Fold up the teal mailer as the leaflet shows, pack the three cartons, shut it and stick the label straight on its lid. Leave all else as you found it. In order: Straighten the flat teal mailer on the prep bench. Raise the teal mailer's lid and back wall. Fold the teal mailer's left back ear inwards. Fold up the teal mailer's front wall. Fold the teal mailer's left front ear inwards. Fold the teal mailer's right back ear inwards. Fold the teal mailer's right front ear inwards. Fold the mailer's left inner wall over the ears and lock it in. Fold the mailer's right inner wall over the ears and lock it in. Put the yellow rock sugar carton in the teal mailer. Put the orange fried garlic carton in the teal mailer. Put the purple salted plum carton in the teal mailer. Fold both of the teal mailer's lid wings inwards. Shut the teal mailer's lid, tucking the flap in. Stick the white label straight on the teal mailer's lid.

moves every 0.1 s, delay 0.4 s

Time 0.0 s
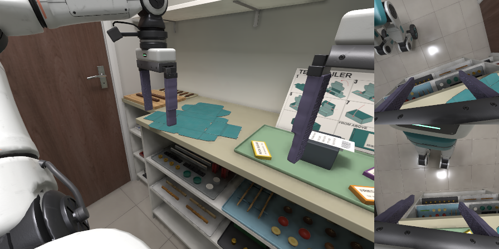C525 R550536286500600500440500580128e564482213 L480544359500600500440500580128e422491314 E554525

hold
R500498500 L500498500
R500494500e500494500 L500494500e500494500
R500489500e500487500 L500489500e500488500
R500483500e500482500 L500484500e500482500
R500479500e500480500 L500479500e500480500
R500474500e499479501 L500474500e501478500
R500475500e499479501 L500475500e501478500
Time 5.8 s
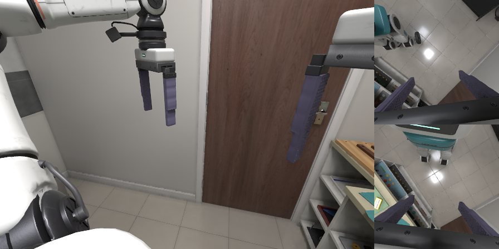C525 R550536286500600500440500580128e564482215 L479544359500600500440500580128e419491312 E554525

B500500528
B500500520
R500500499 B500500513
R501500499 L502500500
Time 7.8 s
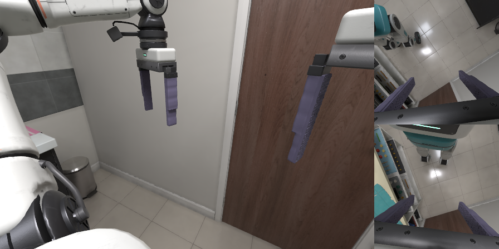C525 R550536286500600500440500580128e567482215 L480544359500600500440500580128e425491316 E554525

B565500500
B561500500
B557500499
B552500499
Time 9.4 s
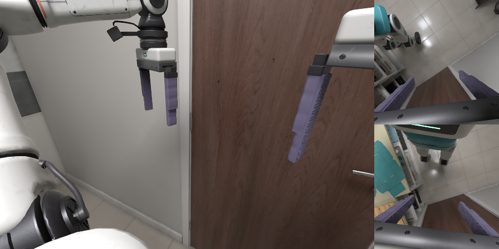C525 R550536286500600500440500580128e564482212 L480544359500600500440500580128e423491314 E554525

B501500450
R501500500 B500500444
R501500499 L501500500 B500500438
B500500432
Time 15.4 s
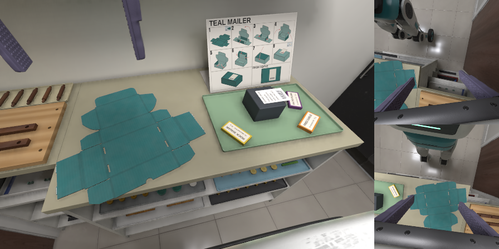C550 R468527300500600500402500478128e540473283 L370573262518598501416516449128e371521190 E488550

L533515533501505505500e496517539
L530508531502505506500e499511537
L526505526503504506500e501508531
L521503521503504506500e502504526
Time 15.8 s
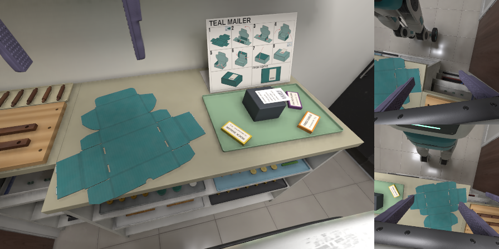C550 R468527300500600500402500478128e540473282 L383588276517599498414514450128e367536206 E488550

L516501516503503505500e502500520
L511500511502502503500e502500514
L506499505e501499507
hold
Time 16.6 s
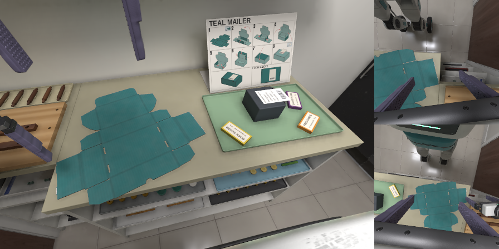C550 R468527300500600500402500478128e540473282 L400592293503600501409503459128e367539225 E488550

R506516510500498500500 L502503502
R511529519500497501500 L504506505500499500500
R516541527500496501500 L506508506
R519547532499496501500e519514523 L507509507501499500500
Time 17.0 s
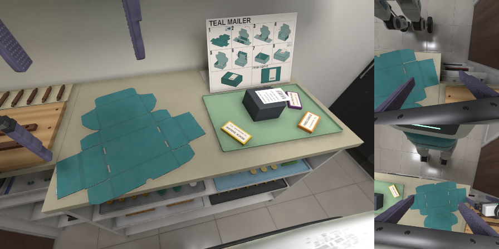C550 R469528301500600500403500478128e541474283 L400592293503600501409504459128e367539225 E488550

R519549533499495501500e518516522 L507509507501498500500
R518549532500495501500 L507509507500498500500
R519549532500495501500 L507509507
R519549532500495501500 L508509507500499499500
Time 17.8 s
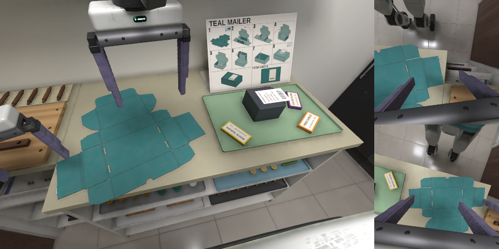C550 R483566326497600498406497465128e555489302 L405599298504600502410504456128e369543231 E488550

R519549532500495500500 L507509507
R517549531500495500500 L506511507500499500500
R515548527501496501500e504537513 L506515506500498499500
R510546518501498501500e504533509 L505524504
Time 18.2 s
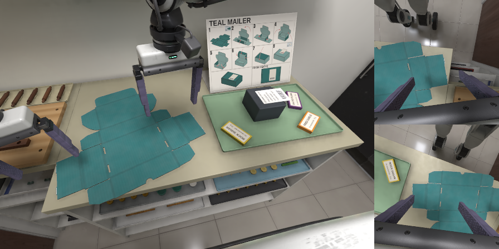C550 R491588340496600498410495457128e559501310 L408603301504600503412505454128e370545234 E488550

R505542509 L503531502
R501532503501499500500 L501528501
R499520500 L501519501
R499509500 L501509501
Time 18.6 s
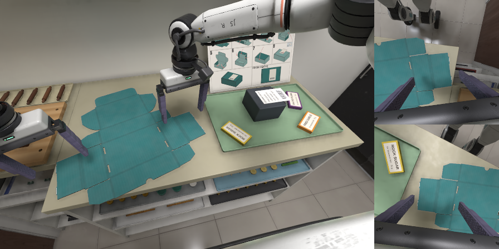C550 R498610351495600497412494452128e560517315 L411611304505600503413505452128e371548237 E488550

R500503500
hold
hold
R499503500 L501504501
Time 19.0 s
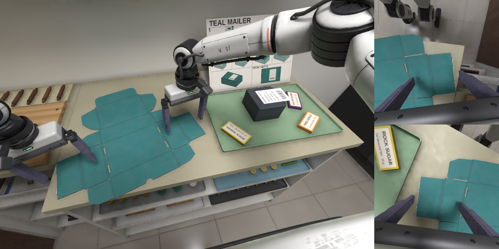C550 R498620352495600497413495451128e559523316 L412620305505600503413506452128e372551237 E488550

R498507499 L502508502
R497510499 L504510503
R496510499 L506510505
R495506497 L507506505
R494502494500501500500 L506502503500501500500
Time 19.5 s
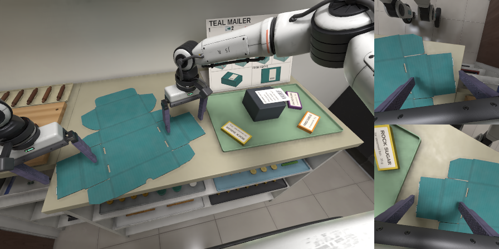C550 R498621352495600498413495451128e558524317 L412621305505600503413506452128e372552238 E488550

R498500484500504500500 L504500498500504500500
R502500472499506501500 L504500495501507499500
R505499464499508502500 L505499493501509499500
R506499460499509502500 L505499492501509499500
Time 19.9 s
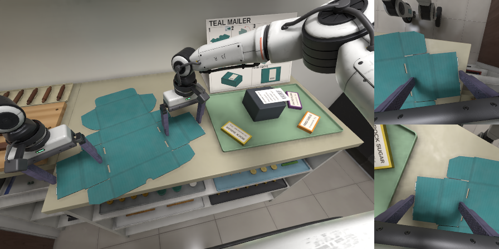C550 R496624351496600498413495452128e557525316 L414624306504600502412505452128e373553240 E488550

R505499459499509501500e516492498 L505499492501509498500
R504499459499509501500e514494498 L505499492501510498500
R503499461498509502500e511490497 L506499492501510498500
R503498463498508502500e510492497 L507499493500509498500
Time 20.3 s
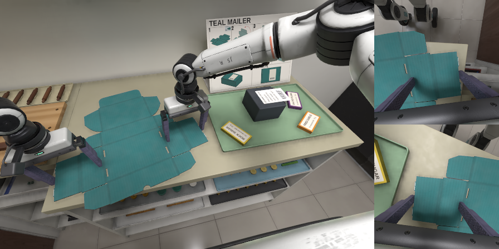C550 R500624340496600499408496461128e563519316 L414624303503600501408503461128e372553238 E488550

R499495475499506500500e504499499 L507496496500506500500
R495492488500503497500e494501501 L508493499499503503500
R491489494501500494500e482497501 L510490502499501506500
R487487496502499492500e472493499 L513488503498501508500
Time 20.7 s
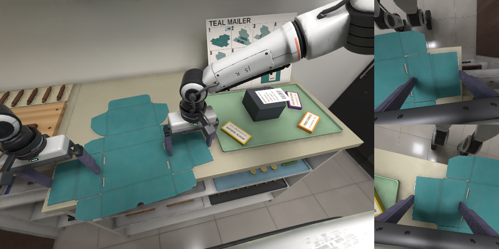C550 R504625324497600500404497474128e568515315 L414624300503600501404503474128e371552235 E488550

R484486496502500491500e464492497 L516487503498501509500
R481487496502500491500 L519488503498501509500
R481491496501500493500 L519491503498501507500
R484495497501500496500 L516495503499501505500
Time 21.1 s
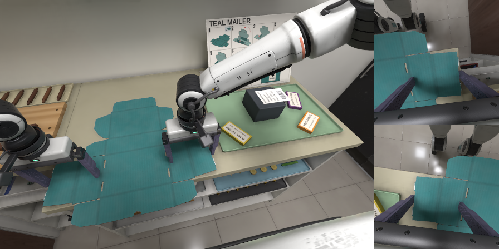C550 R504621319507600502403507478128e561514314 L414621299493600499403493477128e374552242 E488550

R489499498500499499500 L511499503
hold
L504503501
hold
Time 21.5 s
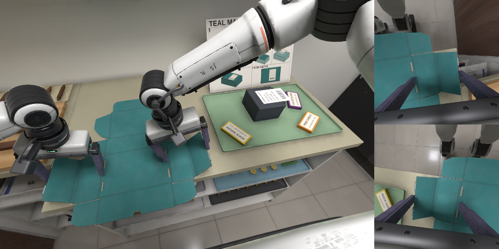C550 R499615318524597505405525479128e546511312 L419615300476597495406475478128e380552255 E488550

hold
hold
R498502500499500505500 L501502500501500495500
R501501500498500508500 L498501500501500493500
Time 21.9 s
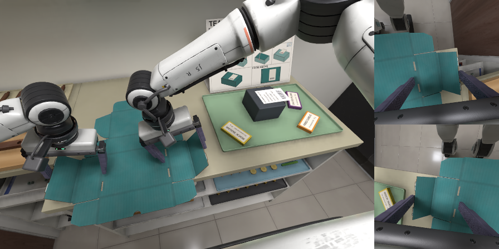C550 R498615318526596506406527478128e545512312 L421615300474596495406473478128e381552256 E488550

R506498502498500511500 L493499498502500489500
R510496502497500514460 L488497497503500486460
R514494500496503516460 L484494499503497484460
R513492497495508516460 L484493503503492483460
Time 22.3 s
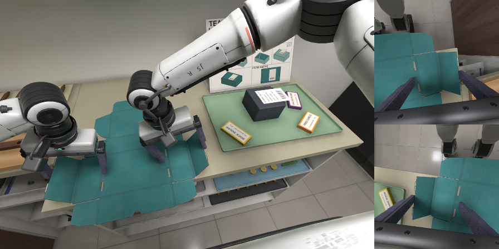C550 R498615318524597505405524478128e548511313 L420615300476597495405476478128e379552253 E488550

R506490489493520516500 L485494516501478480460e490492477
R499490481490532516460 L485495528498465477460
R495490477488537515460e539501490 L485495534497459476460
R493491476487538515460e536501488 L485494535497457476460
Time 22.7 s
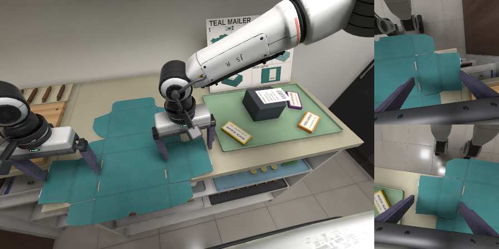C550 R503613318503600500402503481127e570510313 L415613300498600499403497474111e372549238 E488550

R489497473485537514460 L484493537497457477460
R483504469482535514463 L484494538497458477500
R477512465479534513500 L486498539496459476500
R473518463477533513500e508535504 L489504539496461475500
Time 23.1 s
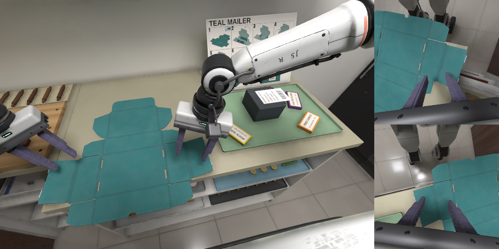C550 R503608310476597491407480529045e588511309 L408611311531595505434526429031e371549235 E488550

R472519464477530513500e511554503 L493511540495465474500
R474517467479527512500 L498517541495469473500
R480513476484521509500e509553495 L502522541495471472500
R487508486490513506500e510542492 L503526538496474473500
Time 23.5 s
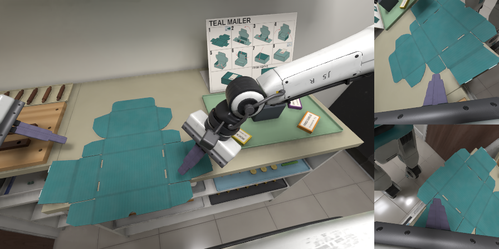C550 R494611296450585485441480578000e594521309 L402609328554579528501533405000e372554235 E488550

R494504495495507503500 L502521530497481480500
L502513519498488487500
R500500499500500500500 L502506509499494494500
L501503503500498499500
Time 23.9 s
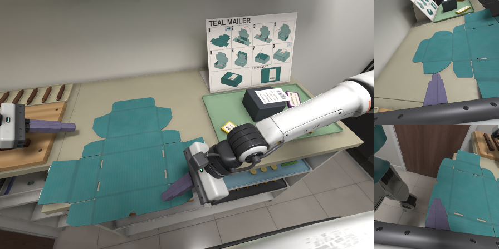C550 R485618283433572483474498597000e599543307 L400616346565557551554513417000e379565242 E488550

R500500500
hold
hold
R499503500
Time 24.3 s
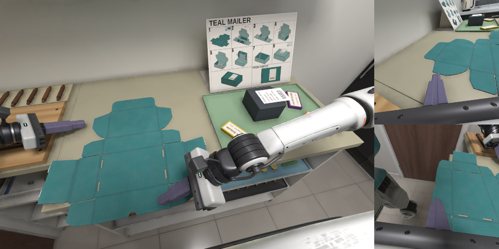C550 R484618282431570484478500598000e599544307 L401621353565547560568500427000e382569245 E488550

R498506500
R497510499
R496514499500501500500
R495516499
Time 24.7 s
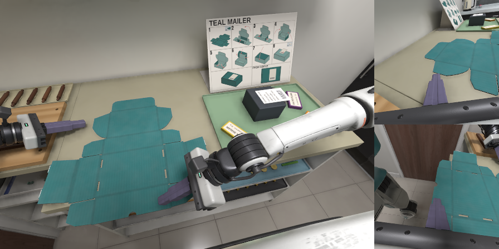C550 R483619282431570484478500597000e599545307 L401621353565547560568500427000e382569245 E488550

R495516499500501500500 L501499500
R497512499 L504499502501500499500
L509498505502501498500
L522494511503503496500
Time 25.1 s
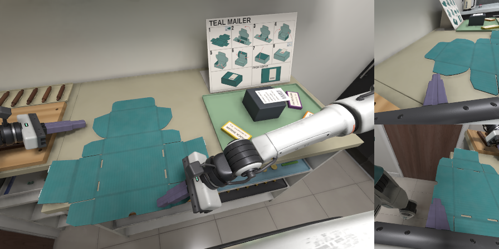C550 R482624282431570485478500598000e597550307 L401621353565547560568500427000e382569245 E488550

L533490517505504495500
L538489520505505494500e516504520
R500500501 L537490519505505494500e518503522
R500496503 L530491516505504495500e517503518
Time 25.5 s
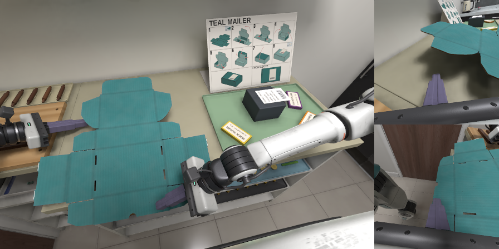C550 R481627281431570485479500598000e597553306 L406620356567543560566500425000e384571247 E488550

R499490505500500501500 L523494511504503496500
R499482507500500502500 L513496506502501497500
R499477508500500503500e502478503
R498483511499500504500e502479503 L500499500500500500500
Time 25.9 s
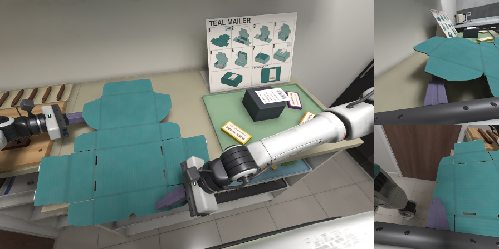C550 R481626282431570485479500598000e596552306 L421616364575533558561501421000e391573256 E488550

R496492515498500505500
R496497517499500506500
R496498516499500506500e494487504
R497498517499500505500e498492502
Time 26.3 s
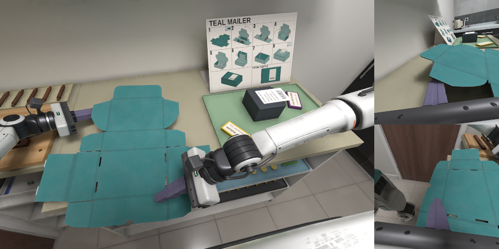C550 R480619286428567484479500598000e598545308 L424615366576530557560501420000e393573258 E488550

R496498520499500506500e505510496
R495499524499500508500e515536486
R494499528498500510500e515548481
R494498530498500511500e510545481
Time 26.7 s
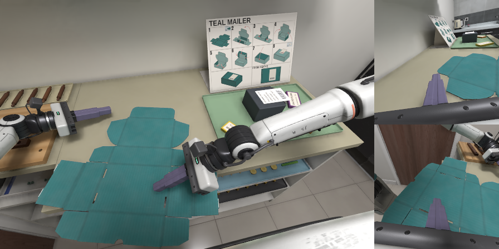C550 R479617293422561483479500598000e596540309 L425615366576530557560501420000e393573258 E488550

R495501528498500511500e503539484
R497510520499500508500e498531488
R497517511e495523492
R498520505e494518494
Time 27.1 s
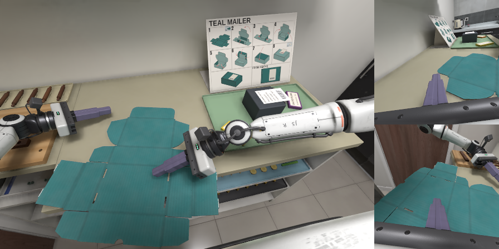C550 R476617305415549481479501598000e602557302 L424615365576530557560501420000e393573258 E488550

R499519502500501501500e495513496
R502518501e497508497
R503521501e498506498
Re498503500
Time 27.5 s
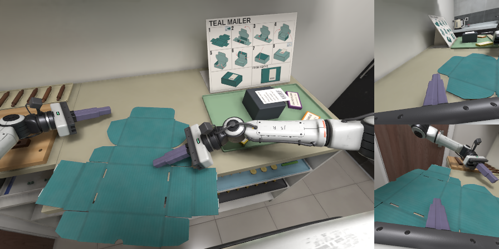C550 R474622311411542481479500598000e600568298 L424615366576530557560501420000e393573258 E488550

hold
R505521498500500494500
hold
hold
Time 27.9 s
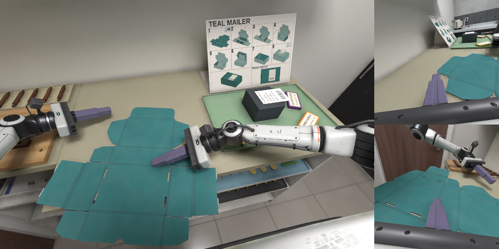C550 R473622312409538481479499598000e599571297 L424615366576530557560501420000e393573258 E488550

hold
hold
L499502503
hold
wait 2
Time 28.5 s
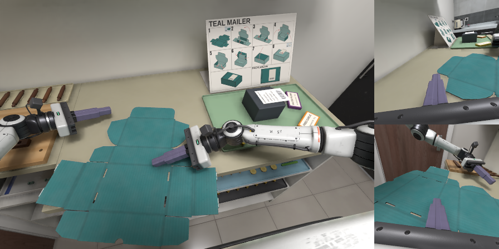C550 R473622312409538481479499598000e599571297 L424615366576530557560501420000e393573258 E488550

L506502499498500501500
R504520498 L513504495497499503500
R504518498 L522506490495499507500
R504517498 L532508485493499509500
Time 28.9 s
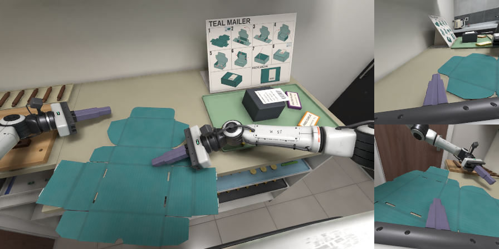C550 R473622312409538481479499598000e599571297 L424615366576530557560501420000e394573259 E488550

R504516498 L538508482492498510500
R504514499 L538509481492498509500
R504513499 L526511487494499506500
R503511500 L512515495497500503500e499496503
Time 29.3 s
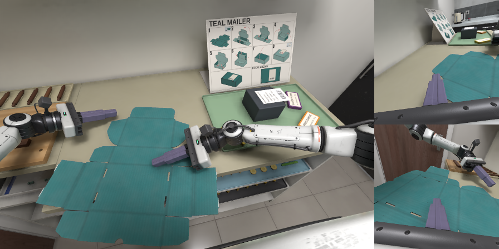C550 R474622312409538481479499598000e599570297 L434617362572541556561501421000e387573251 E488550

R501510507 L498515503
R498510515 L489510509
R496510522 L482510511
R494510526 L477510513
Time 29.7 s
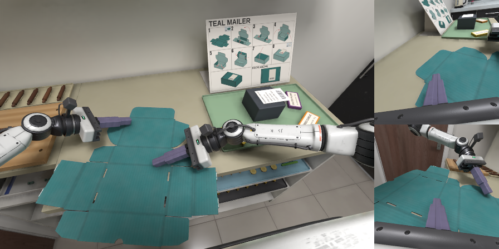C550 R474622312410539481479499598000e600569298 L445622356566553554563501422000e384569249 E488550

R493510529 L476510513498500501500
R494510528 L476510512
R495510522 L481510509
R497510516 L486509507
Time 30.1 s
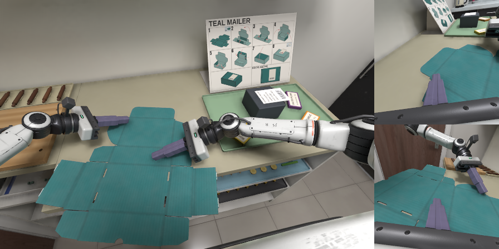C550 R472622321410540481479499598000e594570301 L438622361567551554563501422000e386570252 E488550

R499510508 L489508505
L494509502
hold
R501510500
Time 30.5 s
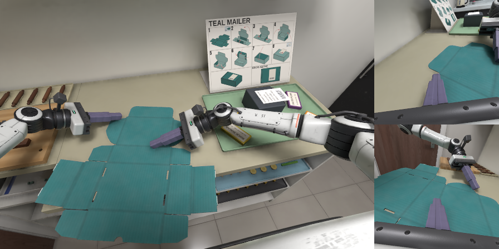C550 R469622331410540481479500598000e587571303 L431622365567551554562500422000e389570257 E488550

R501508500 L496507501
R501502500 L496500501
R501491500 L496489500
R500471500 L498469500
R502455498502498498540 L500454498501502501540
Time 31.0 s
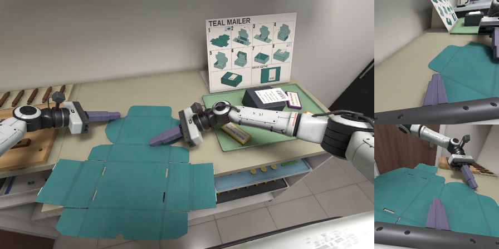C550 R469622332410540481479499598000e587571304 L431622366567552553562500422000e389570257 E488550

R510462489507491494540 L499461487503511506540
R518478479513483489540e508461510 L496476475506520511540e490480498
R525492471519477485540 L493490464508528515540
R531501466523472482540 L491499457510534518540
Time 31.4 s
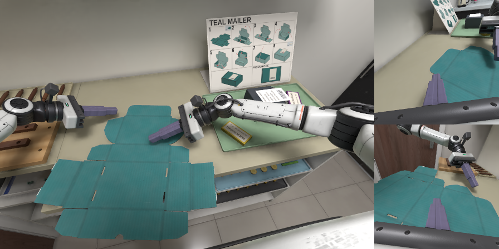C550 R469610331412543481479499598000e591563305 L430610365566553553562501422000e385564255 E488550

R535506465524470481540 L490503455511537519540
R536506467524470481540 L489503455511538520540
R536505468524470480540 L488504455511537520540
R535503469524470480540e487465506 L487504455510537520531
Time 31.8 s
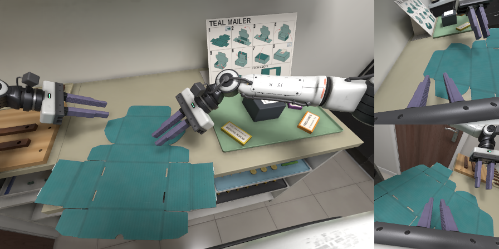C550 R480605319431566470447482583040e594547309 L427605350570563533525521405057e381557253 E488550

R534503470524470480529e482465506 L486504456510537520500e491485492
R533504472523471481500 L485503458510537520500
R526511479518477485500 L485502458510537520500
R517519486512484490500 L485503459510537519500
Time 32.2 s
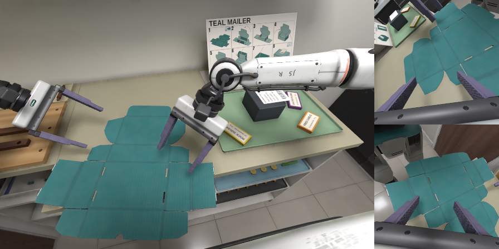C550 R496607305467592478412478542120e591532311 L422605330559580507463535414128e378552250 E488550

R507521493506492494500 L484503461510536519500
R501518497 L484503462510535519500
R500511499 L488509469508529516500
L493517478506521511500
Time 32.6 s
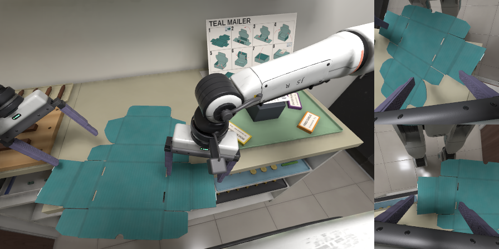C550 R507612296493600499400493504128e583524314 L416607312532595496415527455128e373547243 E488550

L497521489503511505500
R499500500 L500520497
L501513500499500500500
hold
